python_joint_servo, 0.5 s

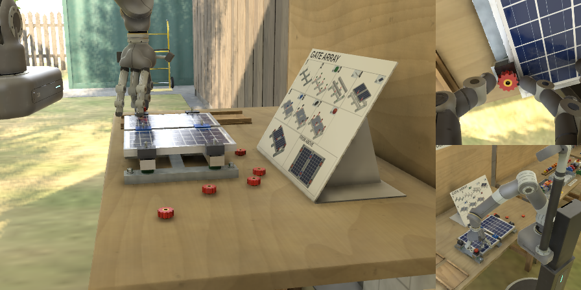R joints -92 31 -40 120 18 47 119, 308 386 101, 0 0 -100, -18 -98 0, 31, tips 0 -29 176, 30 95 176, 0 26 178, -30 95 176. Torso joints 803. Base. Camera 555 -1069 348, -2 97 -25, 100 1 -1
arm.servo_j([-1.600, 0.534, -0.705, 2.088, 0.319, 0.819, 2.086])
arm.gripper.move(0.031)
arm.move_thumb(0.000, -0.029, 0.176)
arm.move_index(0.030, 0.095, 0.176)
arm.move_middle(0.000, 0.026, 0.178)
arm.move_ring(-0.030, 0.095, 0.176)
torso.move(0.803)
base.move(0.000, 0.000, 0.000)

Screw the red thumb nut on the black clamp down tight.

arm.servo_j([-1.355, 0.462, -0.407, 2.089, 0.099, 0.745, 1.136])
arm.gripper.move(0.035)
arm.move_thumb(0.000, -0.030, 0.176)
arm.move_index(0.030, 0.123, 0.158)
arm.move_middle(0.000, 0.028, 0.178)
arm.move_ring(-0.030, 0.124, 0.158)
torso.move(0.804)
